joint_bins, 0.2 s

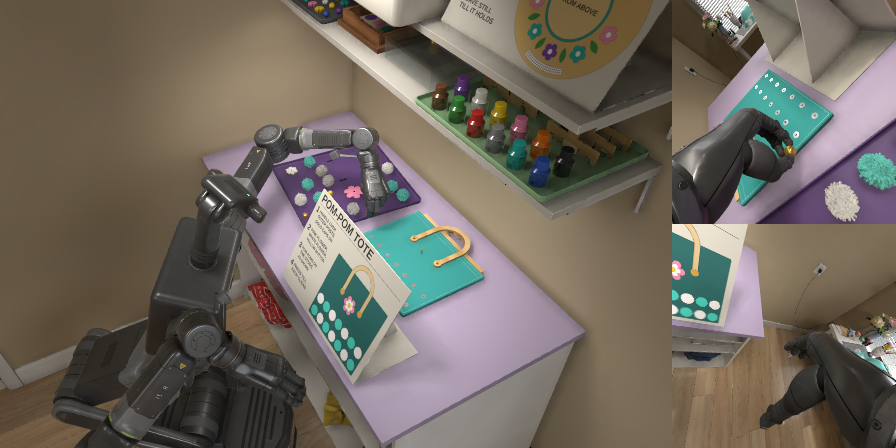R joints 57 111 17 123 118 -94 37, 320 -345 1043, 0 0 -100, 100 0 0, 96, tips 15 -12 123, 21 106 124, 4 106 125, -13 107 122, -28 104 102. L joints 140 73 -111 87 130 -81 -58, 506 378 873, -1 0 -100, -31 95 0, 5, tips 15 -37 123, 23 -61 126, 5 -53 123, -10 -42 56, -22 -42 51. Torso joints 101. Base. Camera 514 -955 2060, -6 73 -68, 100 6 -3

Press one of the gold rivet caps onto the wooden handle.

128 128 128 128 128 128 128 255 128 128 128 128 128 128 128 128 128 128 128 128 128 128 128 126 107 120 114 127 151 148 0 128 128 128 128 128 128 128 127 129 128 127 128 128 128 128 128 128 128 128
